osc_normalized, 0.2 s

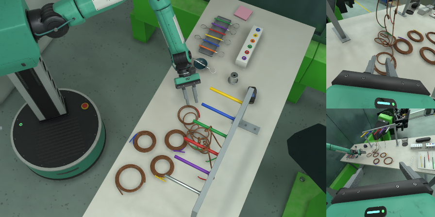R 550 -28 1291, 20 88 -44, 93 -31 -20, 110. L 419 729 922, 82 -3 -57, -5 -100 -2, 30. Camera 1164 370 2454, -44 13 -89, 31 95 -1

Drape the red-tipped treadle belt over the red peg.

[0.000, -0.001, 0.000, 0.000, 0.000, 0.000, -1.00, -0.100, 0.150, -0.084, -0.005, 0.018, -0.117, 0.46]
